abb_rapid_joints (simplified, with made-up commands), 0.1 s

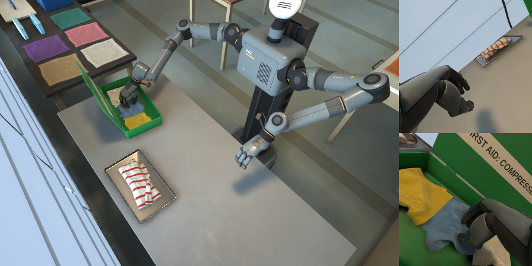R joints 44 75 -62 88 57 -39 44, 658 -431 30, 1 0 -100, 99 -11 1, 22, tips 17 27 123, 25 66 125, 6 66 124, -14 67 121. L joints 20 121 -40 143 31 -32 90, 499 296 182, 20 -1 -98, -98 2 -20, 26, tips 17 -26 123, 25 -68 124, 6 -68 124, -14 -68 121. Torso joints 633. Base. Camera 1020 594 1106, -40 -45 -80, -77 63 3
T_ROB_R: MoveAbsJ [43.8,75.4,-62.0,87.7,57.3,-38.7,44.2], v10, fine, tool0;
T_ROB_R: g_MoveTo 22.2;
T_ROB_R: Set_thumb [17.1,27.3,123.3];
T_ROB_R: Set_index [25.2,66.1,124.8];
T_ROB_R: Set_middle [5.6,66.1,124.2];
T_ROB_R: Set_ring [-14.3,66.5,121.1];
T_ROB_L: MoveAbsJ [19.7,120.6,-39.8,142.5,31.5,-31.6,89.6], v10, fine, tool0;
T_ROB_L: g_MoveTo 25.8;
T_ROB_L: Set_thumb [16.9,-25.6,123.4];
T_ROB_L: Set_index [25.4,-67.8,124.3];
T_ROB_L: Set_middle [5.6,-68.0,124.2];
T_ROB_L: Set_ring [-14.5,-68.1,121.1];
Set_torso [633.0];
Set_base [0.0,0.0,0.0];

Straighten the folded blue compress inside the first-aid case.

T_ROB_R: MoveAbsJ [43.6,75.2,-61.9,87.7,56.5,-38.8,45.1], v30, fine, tool0;
T_ROB_R: g_MoveTo 22.1;
T_ROB_R: Set_thumb [17.2,27.3,123.3];
T_ROB_R: Set_index [25.1,66.1,124.8];
T_ROB_R: Set_middle [5.6,66.9,124.4];
T_ROB_R: Set_ring [-14.8,66.8,121.2];
T_ROB_L: MoveAbsJ [19.7,120.5,-39.8,142.5,31.6,-31.7,89.5], v10, fine, tool0;
T_ROB_L: g_MoveTo 26.2;
T_ROB_L: Set_thumb [16.9,-25.7,123.4];
T_ROB_L: Set_index [25.7,-68.5,124.3];
T_ROB_L: Set_middle [5.6,-68.6,124.3];
T_ROB_L: Set_ring [-14.0,-67.9,121.3];
